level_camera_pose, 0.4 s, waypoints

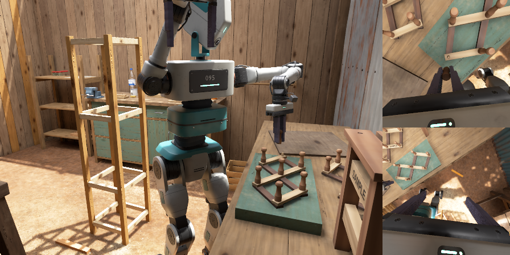R 1 -29 832, 0 100 0, -87 0 -50, 128. L 404 386 1161, 5 100 -7, -86 0 -51, 22. Base. Camera 515, 0 27 96, 100 1 0
R500493458500600500413500450128 L601596540505600493414500449022 B500500500

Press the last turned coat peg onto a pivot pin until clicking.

L599600538504600493413500450000
